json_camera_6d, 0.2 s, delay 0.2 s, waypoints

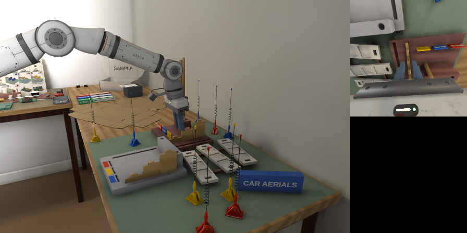R 18 37 958, 15 91 38, -43 -29 85, 19. Base. Camera 431, -1 -95 -33
{"arm": {"position": [0.018, 0.037, 0.958], "rotation": [-0.889, 0.290, -0.355, -0.435, -0.288, 0.853], "gripper": 0.019}, "base": [0.000, 0.000, 0.000]}

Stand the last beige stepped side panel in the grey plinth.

{"arm": {"position": [0.018, 0.073, 0.970], "rotation": [-0.887, 0.300, -0.350, -0.435, -0.291, 0.852], "gripper": 0.019}, "base": [0.000, 0.000, 0.000]}
